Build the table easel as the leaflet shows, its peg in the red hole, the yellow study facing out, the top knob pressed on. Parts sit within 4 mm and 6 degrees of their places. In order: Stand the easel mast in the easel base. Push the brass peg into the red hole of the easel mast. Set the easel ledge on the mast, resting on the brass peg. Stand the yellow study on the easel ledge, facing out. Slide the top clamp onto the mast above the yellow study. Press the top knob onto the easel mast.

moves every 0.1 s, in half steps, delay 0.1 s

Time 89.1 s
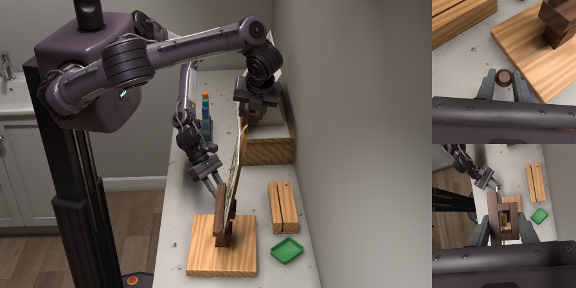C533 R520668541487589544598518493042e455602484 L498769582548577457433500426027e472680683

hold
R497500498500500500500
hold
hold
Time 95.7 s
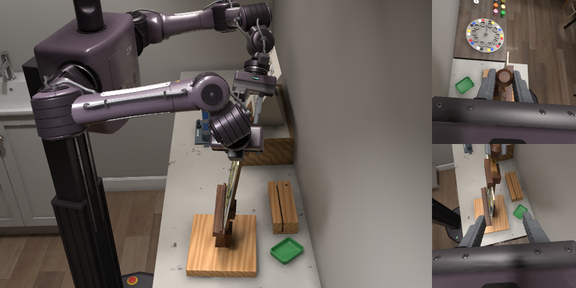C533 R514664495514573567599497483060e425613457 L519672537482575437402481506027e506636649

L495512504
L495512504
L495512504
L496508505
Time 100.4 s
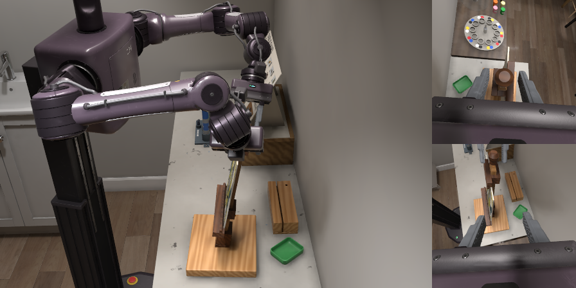C533 R514664495514573567599497483060e425613457 L517677538482576437402482506047e506640651

L500486510
L504472515
L507454518498500499500
L510436517494500498500
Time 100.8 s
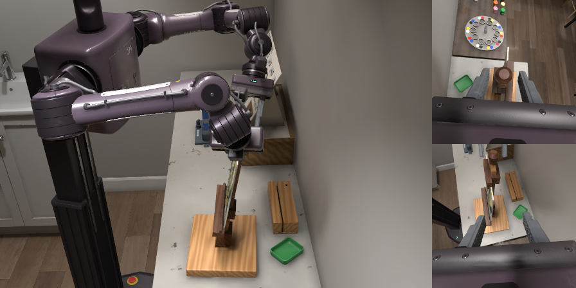C533 R514664495514573567599497483060e425613457 L518673539482575437402482506047e506638652

L511420515487498498500
L511406513480496497500
L508404509477496498500
L509412504477496498500
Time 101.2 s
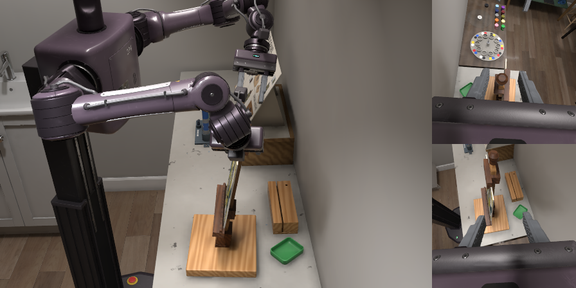C533 R514664495514573567599497483060e425613457 L521652542485566427401485506047e504634657

L507428500481496499500
L503448500487498501500
L500470500493500500500
L497486500
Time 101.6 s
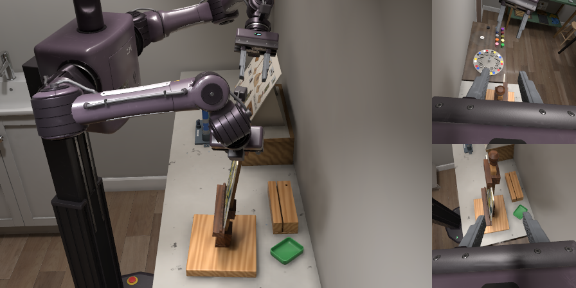C533 R514664495514573567599497483060e425613457 L522640542487559420401486506047e503633659

hold
hold
L498500503
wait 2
L499500504
hold
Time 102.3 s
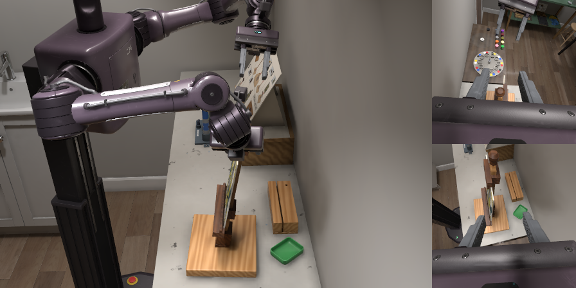C533 R514664495514573567599497483060e425613457 L522639542487558420401486506047e503632659

L498500506
hold
hold
hold
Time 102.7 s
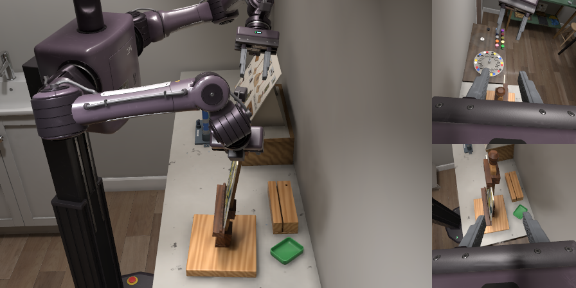C533 R514664495514573567599497483060e425613457 L523640542487558420401486506047e503633659

hold
hold
hold
hold
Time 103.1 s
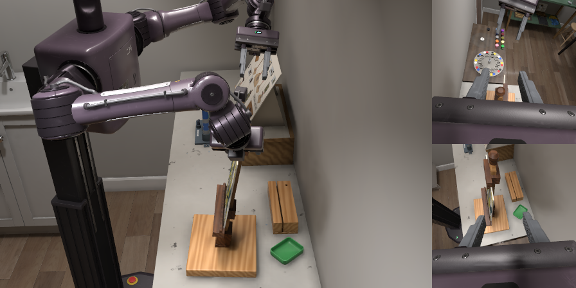C533 R514664495514573567599497483060e425613457 L523640542487558420401486506047e503633659

hold
hold
hold
hold
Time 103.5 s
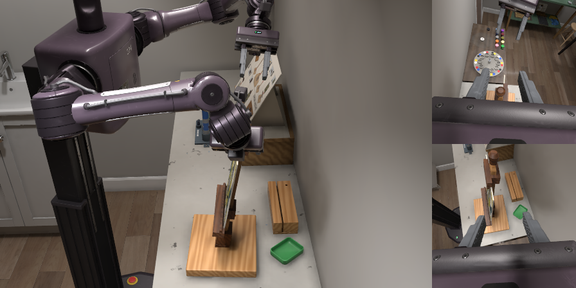C533 R514664495514573567599497483060e425613457 L523640542487558420401486506047e503633659

done
